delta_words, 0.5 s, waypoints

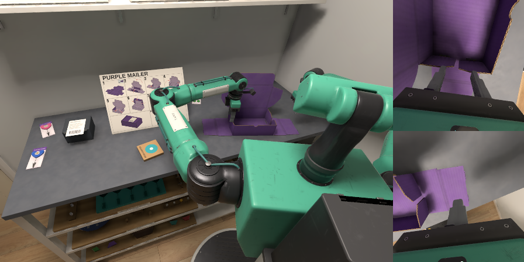R 577 641 887, -1 100 0, 100 1 5, 0. L 215 665 861, 1 100 2, 2 2 -100, 54. Base. Camera 747, 3 67 74, 100 -4 0

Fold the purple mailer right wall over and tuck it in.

R right 52 down 76 away 18 ccw 1 L down 12 away 1 tipnear 1 open 1 B500500500
